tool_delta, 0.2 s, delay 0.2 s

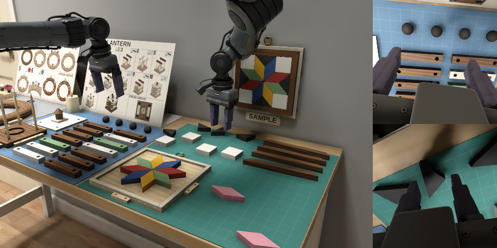R 113 379 1007, 0 100 0, 69 0 -72, 46. L -264 280 1076, 10 99 13, 79 0 -62, 94. Base. Camera 1219, 0 35 94, 100 1 0

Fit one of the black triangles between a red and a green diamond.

R501500515500500499500 L500500500
